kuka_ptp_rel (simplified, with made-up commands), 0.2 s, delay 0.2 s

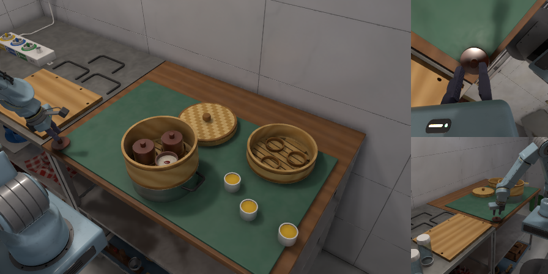R joints 91 -35 136 130 6 28 -107, 327 268 64, 23 -21 -95, -67 -74 0, 29. Torso joints 480. Camera -89 -676 865, 59 44 -68, 58 -81 -3

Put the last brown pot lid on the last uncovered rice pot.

PTP_REL {A1 0.51, A2 -2.17, A3 0.37, A4 -0.04, A5 4.53, A6 -1.67, A7 -2.96}
SET_torso({t1 0.9})
